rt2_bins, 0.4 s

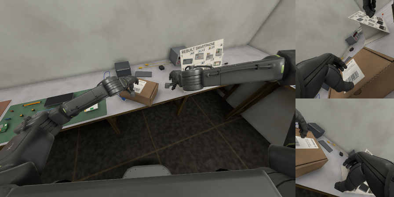R 522 -159 173, 26 0 -97, 97 0 26, 49, tips 13 9 105, 17 71 105, 4 71 105, -10 72 102, -23 73 92. L 567 48 115, 30 -14 -94, -85 40 -34, 40, tips 13 -13 105, 17 -65 106, 3 -66 106, -11 -66 102, -23 -68 92. Base. Camera 130 -5 539, 63 -4 -78, -6 -100 0

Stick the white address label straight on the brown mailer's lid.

0 128 128 128 128 128 128 98 128 128 128 128 128 128 128 128 128 128 128 128 128 128 128 141 124 121 149 173 130 128 128 128 128 128 128 128 128 128 128 128 128 128 128 128 128 128 128 128
